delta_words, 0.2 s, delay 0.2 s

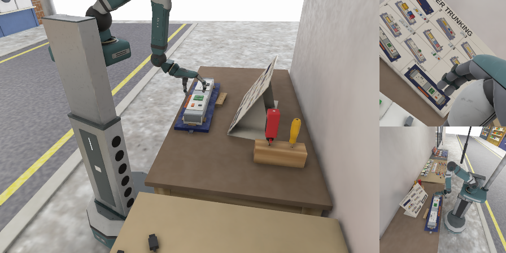R 17 533 1151, 32 94 -8, 91 -33 -23, 77, tips 17 -7 123, 24 85 125, 6 85 125. Base. Camera 688, -2 54 84, 100 3 0

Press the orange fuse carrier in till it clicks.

R up 48 near 1 close 15t498515501i500500500m500500500 B500500500
